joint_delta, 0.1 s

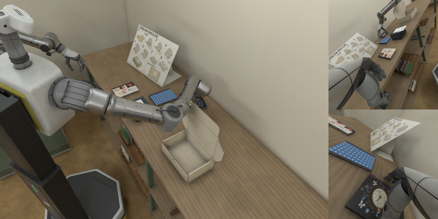R joints 36 56 -33 70 90 -54 -41, 702 -459 20, 3 4 -100, 74 67 5, 104, tips 8 -19 129, 24 119 132, 6 121 131, -11 121 127. L joints 54 89 -76 133 79 -30 -3, 495 289 137, 0 0 -100, -50 87 0, 43, tips 14 -21 134, 25 -81 135, 7 -81 135, -11 -81 131. Torso joints 811. Base. Camera -351 -871 1056, 62 36 -70, 50 -87 -1

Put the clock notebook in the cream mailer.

R496495499495496507494499t500500500i500505497m500500499r500500500 L500501500501500501500500t499500500i500500500 B500500500
